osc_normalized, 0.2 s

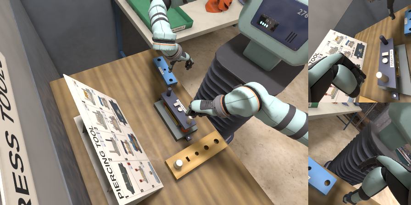R 301 -196 145, 0 1 -100, -93 37 0, 68, tips 13 -1 104, 20 80 106, 6 79 105. L 447 11 184, 0 0 -100, -55 83 0, 0, tips 18 -37 68, 15 -41 105, 5 -37 63. Base. Camera 784 114 741, -40 -35 -85, -75 66 9

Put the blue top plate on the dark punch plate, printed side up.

[-0.067, -0.216, -0.152, -0.003, 0.000, 0.034, -0.69, 0.000, 0.000, 0.000, 0.000, 0.000, 0.000, 0.000, 0.000, 0.000, 0.091, 0.247, 0.049, 0.000, 0.000, 0.000, 0.99, 0.000, 0.000, 0.000, 0.000, 0.000, 0.000, 0.000, 0.000, 0.000, 0.000, 0.000, 0.000]
